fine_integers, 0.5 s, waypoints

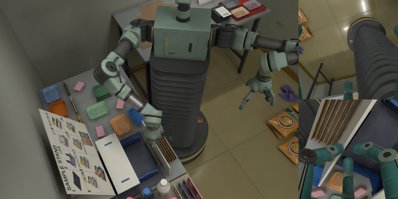R 500 -84 144, 0 0 -100, 59 -81 -1, 19, tips 0 -17 147, 15 9 146, -15 8 147. L 344 360 378, 0 0 -100, 72 -70 -1, 142, tips 0 82 147, 71 -41 147, -71 -41 147. Base. Camera 1134 36 1419, -57 -12 -82, -15 99 -4
50026,-8428,14424,-29831,-9687,25,1864,0,-1739,14663,1517,863,14647,-1487,845,14666,34384,36025,37763,-28880,-12222,45,14210,0,8200,14657,7110,-4104,14653,-7109,-4102,14653,0,0,0

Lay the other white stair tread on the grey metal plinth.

50002,-8383,10162,-29878,-9566,45,1890,0,-1747,14663,1501,878,14665,-1503,852,14682,34379,36077,37750,-28877,-12224,43,14210,0,8202,14656,7110,-4105,14652,-7111,-4103,14652,0,-4,2
